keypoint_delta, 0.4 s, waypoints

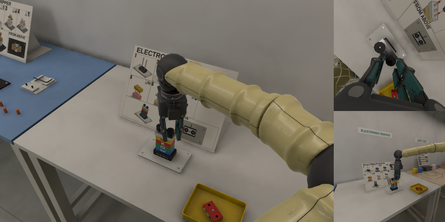R 17 603 617, 0 100 0, 99 0 12, 30. Base. Camera 744, 0 64 77, 100 -1 0

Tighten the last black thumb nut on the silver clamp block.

R500497500492500500507500500 B500500500
